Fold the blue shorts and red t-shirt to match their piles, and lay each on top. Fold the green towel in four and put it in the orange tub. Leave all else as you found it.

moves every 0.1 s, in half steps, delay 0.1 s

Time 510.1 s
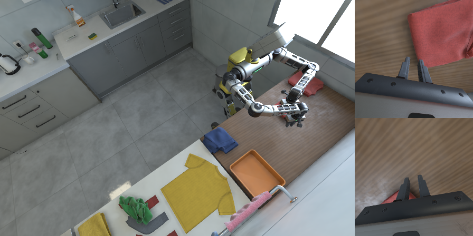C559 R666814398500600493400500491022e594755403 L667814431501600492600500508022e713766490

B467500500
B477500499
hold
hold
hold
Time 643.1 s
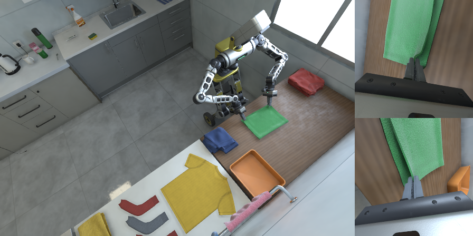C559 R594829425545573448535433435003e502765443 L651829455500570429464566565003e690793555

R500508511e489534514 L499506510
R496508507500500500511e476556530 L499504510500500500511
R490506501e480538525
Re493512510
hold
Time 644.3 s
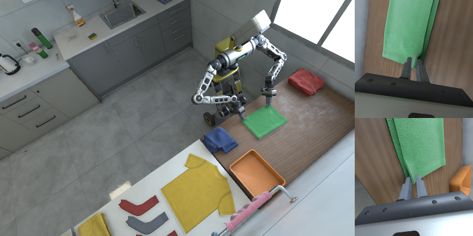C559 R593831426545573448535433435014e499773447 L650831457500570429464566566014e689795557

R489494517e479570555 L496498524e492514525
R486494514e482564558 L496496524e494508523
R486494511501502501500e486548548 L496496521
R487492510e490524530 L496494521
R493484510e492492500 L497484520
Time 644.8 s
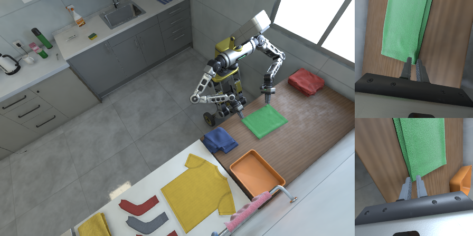C559 R590830430545574449536433435014e494789460 L649830463500570429464566565014e688796563

R496476510497500500500e493480487 L497476517
R494472508 L497472514
R494474508 L499472513
R499484504
L501496501
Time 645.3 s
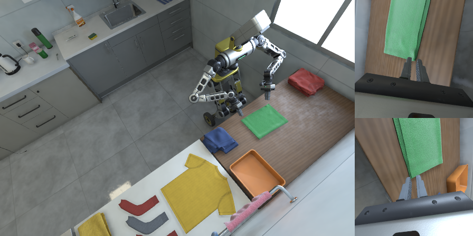C559 R588824433544573448536433435014e492786460 L648824468500570429464566565014e690794565

L500500500
hold
R501498501500500500503 L501498499501500499503
R504492504500496506500 L507492496507502493500
R507484510501490513505 L514484492513506487505
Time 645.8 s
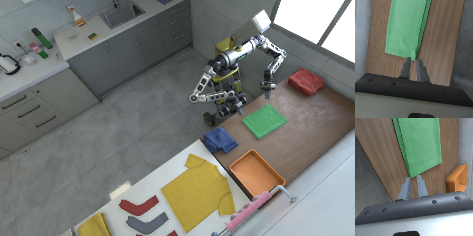C559 R589823433544574449537433435017e492786459 L649823468501571430465566566017e691794565

R510478516501486518500 L523478489518508482500
R511474517500484520505 L527474487521510479505
R513472516500484523500 L528470486524510479500
R514470517501482524504 L530466484525512477505
R516470518501482524500 L531466483527512476500
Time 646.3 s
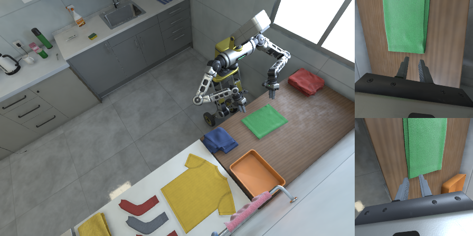C559 R592816437536581454557442442031e500787454 L655816465509582444482557580031e693788553

R516470521501480524504 L531468486527512476503
R517470523501478524500 L528470489523514477500
R518472524501478524500e562482466 L527472490520514480500
R520478525501480521500e557472466 L524478493518514484500
R520482525503480520500e551466469 L520482497516516487500
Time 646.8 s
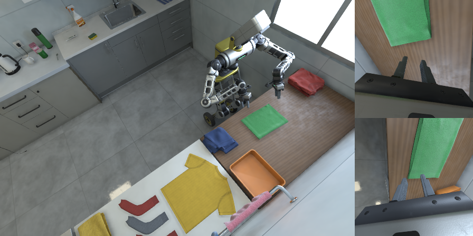C559 R596808443526589461578458454035e516785445 L663808461521589460503540592034e694779539

R520484531504478518500e549466473 L516486501511518492500
R524486538504476516500e549466476 L511490503508520494500
R528490545506476514500e554462477 L510492504510522496500
R530490549507474516500e557454477 L511492506510526496500
R530490555508474514500e562450483 L511492506510530499500
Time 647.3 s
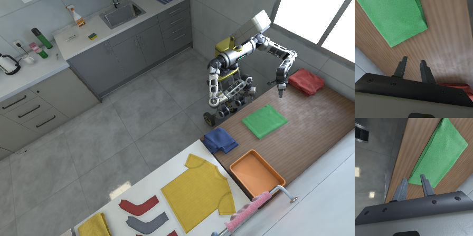C559 R603804454519593470592473472035e530776438 L667805462520592466524529593034e695774537

R531490559507472513500e564448487 L511492506510532499500
R533490561507472513500e565448491 L511494506511532500500
R534492559507472513500e564448496 L511496506511534500500
R535494558508472511500e565442503 L508494506511534500500
R535494555507474510500e559448506 L508494506511534500500
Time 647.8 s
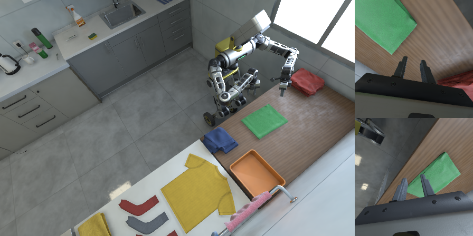C559 R610802468514597479599485493035e548762435 L670803463512595470549520585034e697770540

R534496548506476508500e558472513 L510496507511534500500
R535498544506478508500e557488517 L508496508510532501500
R535500538504478507500 L507496507510530501500
R538498535503478506500 L507494504508528500500
R540500534503480506500 L506498506507526499500
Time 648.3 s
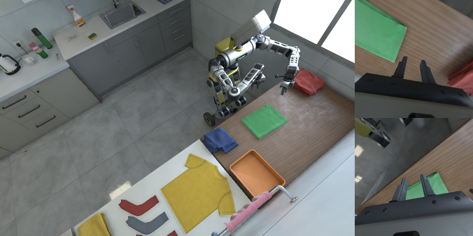C559 R621801482509599486598494517035e564754438 L672802465503598478574512566034e698767541

R541500535503480506500 L506498506507522499500
R540500534503480506500 L506498506507518499500
R540500534501480504500 L503498503506514500500
R538500532501480504500
R538500532501482504500
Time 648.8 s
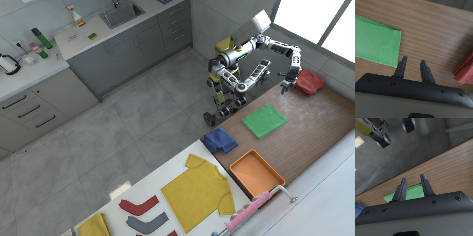C559 R632801491505599490594499535035e577754445 L673801466500599484585509553034e699766540

R535498530501484504500
R533498527501484504500
R530500524501486504500
R527500521501488504500
R521500516501490501500
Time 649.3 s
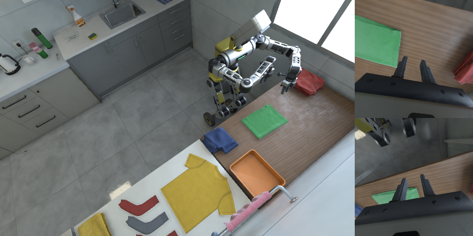C559 R641801498502600492587503549035e587753453 L673801466500599484585509553034e698766540

R516500513501494501500
hold
R503500503500498500500 L501500501
hold
R500500500
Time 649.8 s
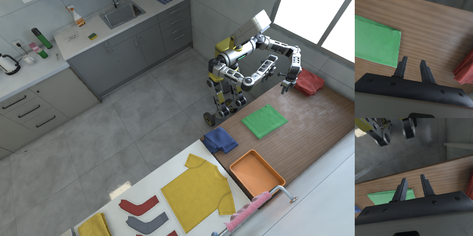C559 R644801501501600492585503552035e590752456 L673801466500599484584509553034e699766540

B500500499
B500500493
B500500484
B500500472
L499500499 B500500462
R499500499 L497500497 B500500452
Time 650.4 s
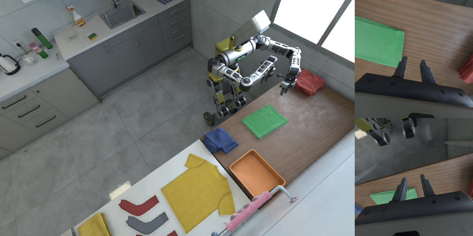C559 R641801498501600492587503549035e586752455 L670801462499599484587509549034e698766535

B500500443
L499500499500502500500 B500500436
B500500430
R500500500500502500500 B500500425
B500500422
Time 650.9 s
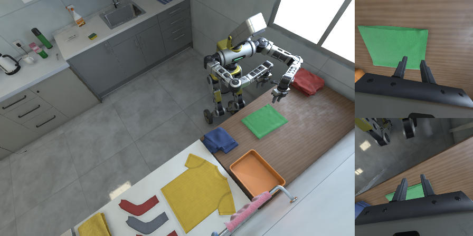C559 R631801486499600492595503531035e565752456 L651801446496599484595509531034e692766508

R499500499 B500500421
B500500422
B500500423
B500500427
B500500432
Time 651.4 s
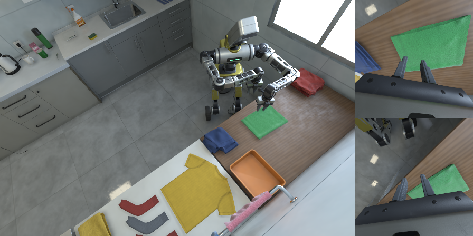C559 R608801472497600493600503498035e539752463 L615801427491599486600509499034e676766476

B500500438
B500500446
B500500455
R503500500 B500500465
L501500499 B500500475
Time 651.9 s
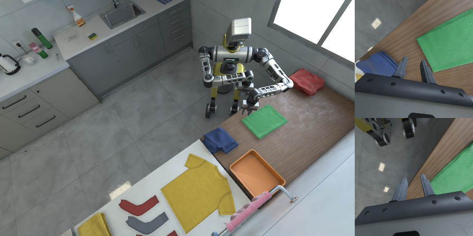C559 R591801467495600494597503476035e521752473 L588801422488599489597509477034e658766456

R501500501500498500500 L503500500 B500500486
R501500501 L503500500 B504500495
B515500500
L500502497500498500500 B530500501
B541500500
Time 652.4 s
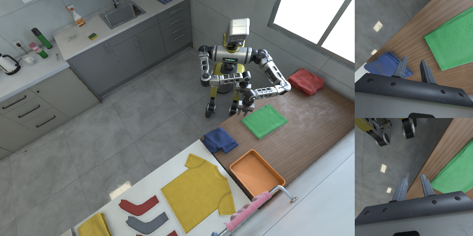C559 R587801465495600494596503472035e517752474 L581801419488599489596509472034e653766450

B541500500
B531500500
B514500500
L501496504 B503500505
B501500515
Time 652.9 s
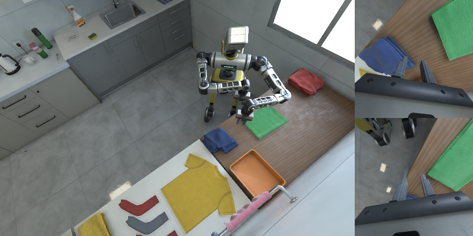C559 R582801447495600494596503472035e513752457 L576802402488599489596509473034e648766433

B506500526
B511500537
R501500499 B514501546
L503500500 B516501555
B518501563
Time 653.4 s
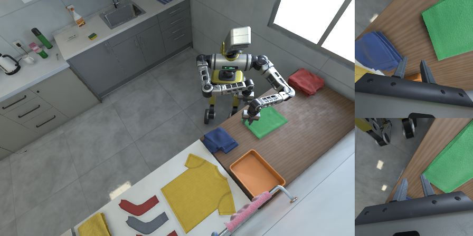C559 R588801446496600494598503481035e520752447 L587801400489599488598509482034e657766439

B520501569
B521501574
B522502577
L501500501 B522502579
B522502579
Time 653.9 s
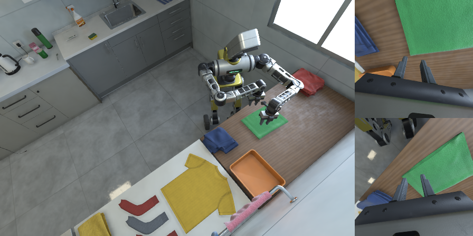C559 R609801442498600493600503509035e542752426 L621801398493599485599509510034e676766454

B522501578
B521501575
B520501571
B519501565
B517501558
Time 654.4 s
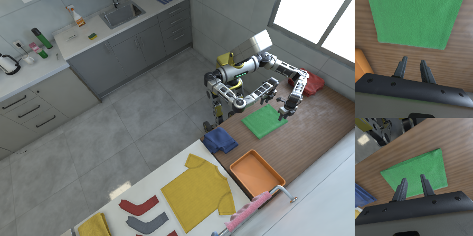C559 R631801445500600492593503537035e571752410 L655801407497599484592509538034e692766475

L499500499 B514501550
B511501541
B508500531
L499500499 B506500520
B503500509
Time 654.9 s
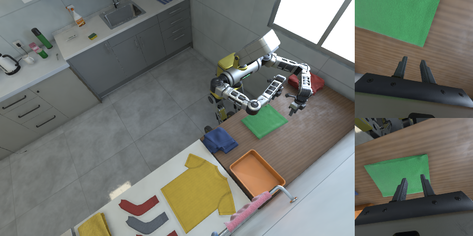C559 R644801450501600492585503553035e590752405 L674801416500599483584509553034e698766490

R499500499 L499500499
hold
hold
hold
R506514506499500501500 L500514503501502501500
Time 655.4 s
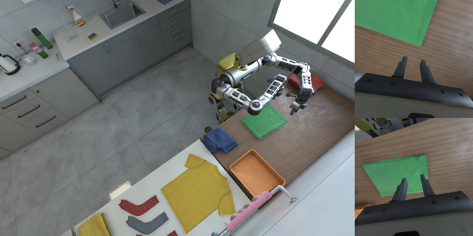C559 R644801450501600492584503554035e592752405 L675801417501599484583509555034e698766491

R510526510497502503500 L497526506503502503500
R516536513496502501500 L496538510503502503500
R520542514496504501500 L496544513504504504500
R520548517496504504500 L496548513504504504500
R521550518494502503500 L496550513504504504500
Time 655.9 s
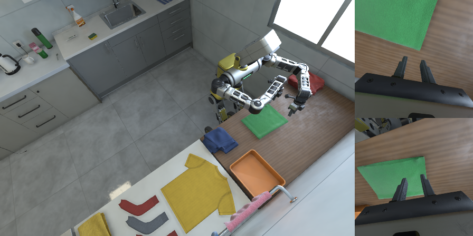C559 R647807452500600490584505553035e595755409 L674807418499599485584509553034e698769493

R517550517496502501500 L496548513504504504500
R516546516496502501500 L497546508504504504500
R513542510497502503500 L497544506
R508538506499502501500 L496540504501502501500
R503534503 L497534503
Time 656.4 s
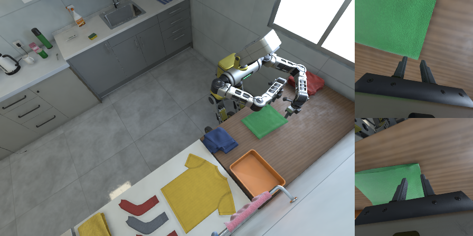C559 R652821457496599486586511551035e600760417 L673821421494599490586510550034e697775496

R500532500 L500528500
R500528500 L500528500
R499528501 L499526499
R499524499 L499524499
R499522499 L500522500
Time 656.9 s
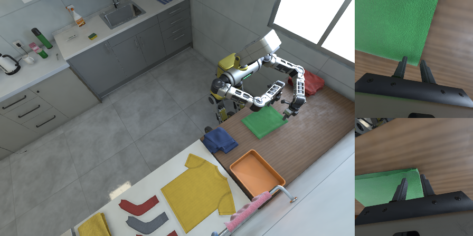C559 R652830457496599486586511550035e600764419 L673830421494599490586511550034e696778496

R499518499 L500518500
R500514500 L499512499
R500506500500500500497 L499506499
R500502500500500500509 L500502500
hold
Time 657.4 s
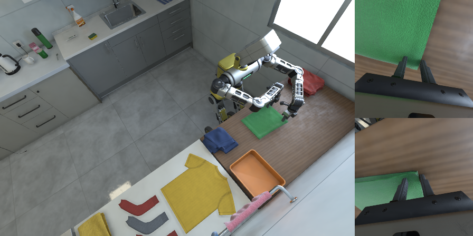C559 R652834457496599486586511550033e600766419 L673834421494599490586510550034e695780496

hold
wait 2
R500502500 L500502500
R499504499 L500506500
R499506499 L500510500
R500506500 L499510499
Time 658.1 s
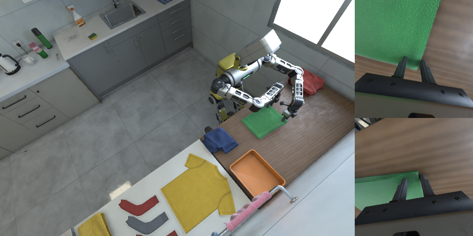C559 R652835457496599486586511550034e600766419 L673834421494599490586510550034e695780496

R500508500 L499510499
L500512500
R499504499500500500493 L499510499501500501492
hold
R499506499501500499495 L496508499500500500496
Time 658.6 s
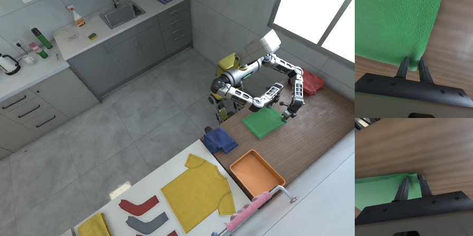C559 R652835457496599485586511550027e600767419 L673835421494599491586510550026e695780496

R497506497
R497504497500500500495 L496508499500500500494
L494508497
R499506499500500500494 L496508499501500501495
R497506497 L496508499
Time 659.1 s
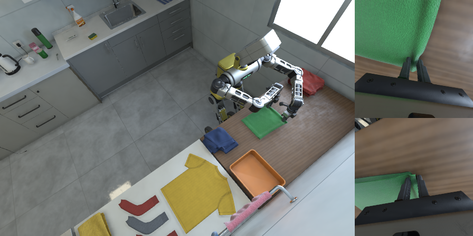C559 R651835456496599485586511550013e600767419 L672835421494599490586510550014e695780495

R497504497501500499496 L496508499500500500495
hold
R497506497501500501497 L496508499500502500497
R496506499 L494508497
R496504499500500500500 L496508499501500501500
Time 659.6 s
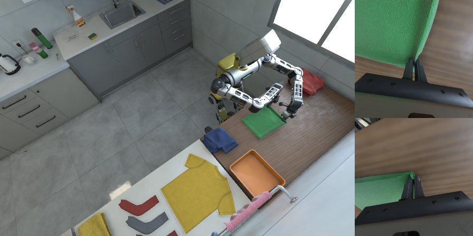C559 R651835456496599486586511550006e599766418 L671835420494599490586510550007e695780495

R494504497 L496508499
L496510499
R497506500501500501490
R499506499 L496508499
hold
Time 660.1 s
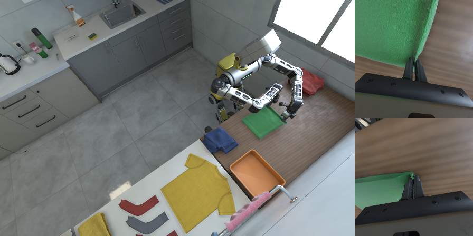C559 R650835456496599486586510550005e599766417 L671835420494599490586510550007e694781495

R499504499500500500500
hold
hold
R496498499 L496502499
R494490497 L494494497
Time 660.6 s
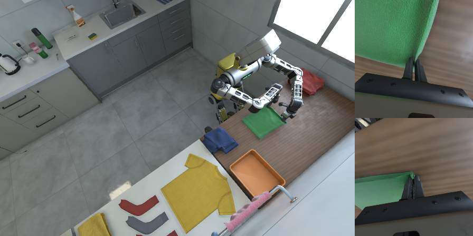C559 R650835456497599486586510550005e599766417 L671835420494599491586510550007e694781494

R494482497 L493484496499500499500
R494476497 L493474496
R493472496 L493470496
R493472496501500499500 L492470494499500499500
R492472494 L490472493
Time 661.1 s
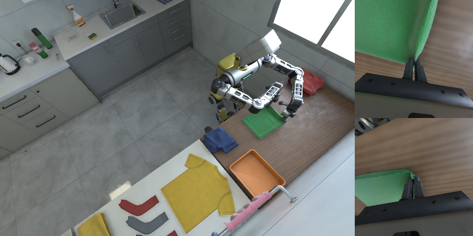C559 R648829455497599486586510550005e598764414 L669829419495599490586510550006e695779493

R489472494 L490472493
R489472494501500499500 L490472493500500497500
R486472492503500497500 L486472492501500496500
R482472490504500496500 L482472490503500494500
R479472487504500493500 L479472487504500493500
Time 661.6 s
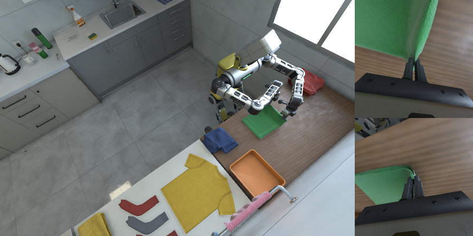C559 R645821453499599488586507550005e595760410 L666822417497599490586507550006e694777490

R476472487506500492500 L477472486506500492500
R475474486506500492500 L475474483506500492500
R473478484506500492500 L473478484506500492500
R473480484506502492500 L473480484504500493500
R472482483504500493500 L472482483504500493500
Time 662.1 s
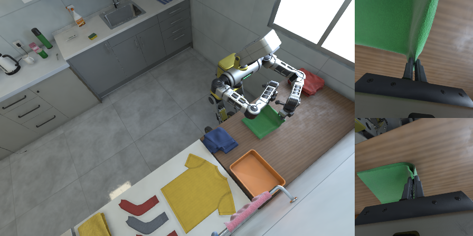C559 R638814449507599492586498550005e587757400 L659815413505600495586498550006e690774479

R472486483504500493500 L470484482504500490500e482472459
R469486483506500492500 L469486480504500490500e483460458
R467488482506500492500 L469486480506500492500e480458458
R467490482506500492500 L467488482504500493500e476464459
R467490482506500492500 L466490480504500493500e475466463
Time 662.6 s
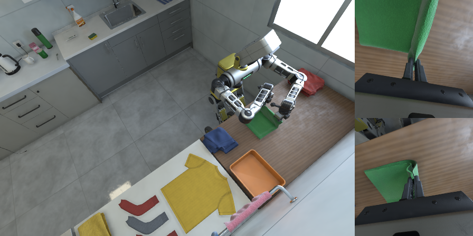C559 R631810444513599496586490550005e576756392 L651811409512599499586490550006e685766468

R467492482504500493500 L466494480504500493500e472466463
R466496480504500493500 L467496482504500493500e467472462
R467500482504500493500 L467500482504500493500e466490469
R469504483506500494500 L469504480504500493500
R469510483506500494500 L469508480504500493500
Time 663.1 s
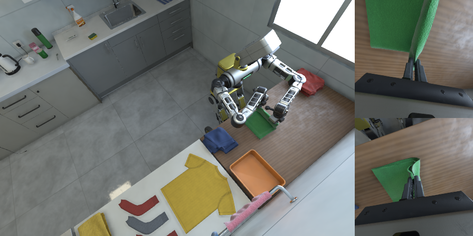C559 R621809439521598500585482549005e563756385 L641809403519598504585482549006e677759458

R467516482504500493500 L470514482504500493500
R469516483504500493500 L469516483501500493500
R470518484504500493500 L470518484501500493500
R470518484503500494500 L472518483503500494500
R472520483503500494500 L472518483503500494500
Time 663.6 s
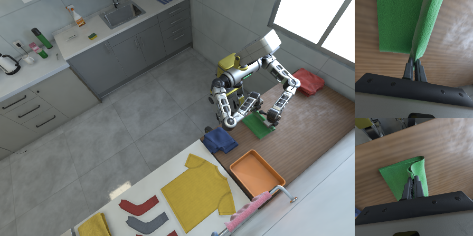C559 R614812434526596504584475549005e548760382 L634813399525597506584475549006e666760451

R473520484504500496500 L473520484501500496500
R475522486504500496500 L476522484501502496500
R475524486503500494500 L476524484503502494500
R475526486503500494500 L473526484503500494500
R476524487503500494500 L475526486501500496500
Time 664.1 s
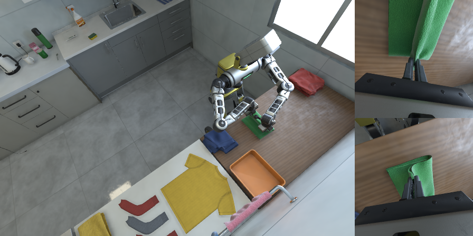C559 R606819430531595506582470548005e533763382 L626819394530595509582469548006e655762446

R477524489503500494500 L479524487501500496500
R482520490 L483518489
R486514492503500497500 L487514493500500497500
R493508496 L494508497
hold
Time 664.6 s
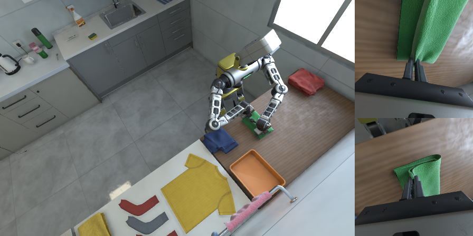C559 R601824427534594508581466547005e522765383 L621825392533594511581466547006e645765444

L501500499500500500500
hold
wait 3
L500500497
hold
hold
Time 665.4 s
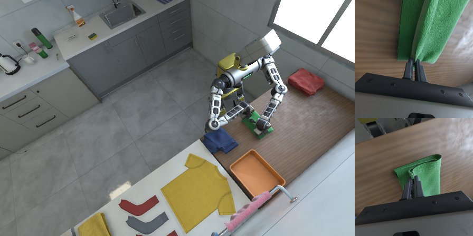C559 R601824427534594508581466547005e521765384 L621825391533594511581466547006e645765444

hold
R496504499 L497502497
R492508497499500499500 L493506496497502497500
R490508496 L492506494
R492508497499500499500 L492506494497502497500
R492510497 L492508494
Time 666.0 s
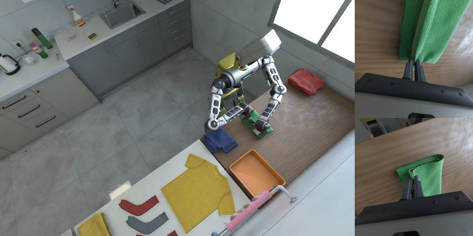C559 R600825426535593507581466547005e520766384 L620826391534594509581466547006e643765444

R490510496 L492508494499500499500
R492508494 L493508496
R493508496500500500512 L493510496500500500510
R496506499
hold
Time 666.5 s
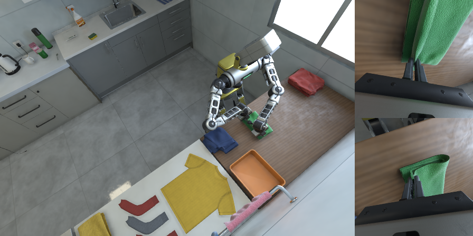C559 R597828425535593507581466548005e516766385 L618828389535593508581466547006e639766443

hold
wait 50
R499500499 L499500499
R494496497499500501500 L494498497499500501500
R493494496497500506500 L492494494497500506500
R492494494497500506500 L492492494496500507500
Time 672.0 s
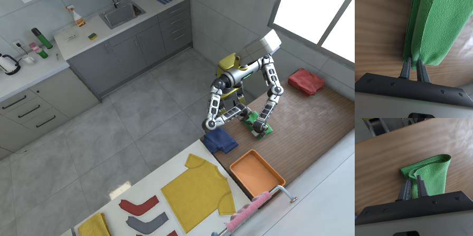C559 R597828425535594506581467548017e516766385 L617828389534594508581466547016e639766443

R492492494497500506500 L492492494496500507500
R487492493494500508500 L489492494496500507500
R489492494493500510500 L489492494494500508500
R489492494493500510500 L489494494496500510500
R489490494496500510500 L490492493496500510500
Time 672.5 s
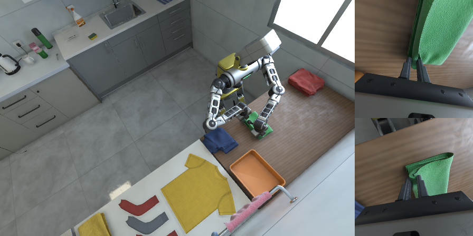C559 R594826423528596502583475549017e517764384 L615826387528596504583474548016e641765443

R493484496496500510500 L493484496494500508500e520486500
R500476497494500508500 L499474499494500508500e527484501
R503470500494500508500 L503470500494500508500
R501468501496500507500 L501470501494500508500
R501470501496500507500 L501470501496500507500
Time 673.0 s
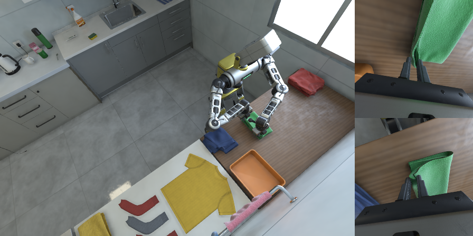C559 R593821422520598497585484550017e523761382 L613821386519598499585483550016e646763444

R501472501496500507500 L500472500496500507500
R500484500497500506500 L500482500
R500496500
L500500500501500501500
hold
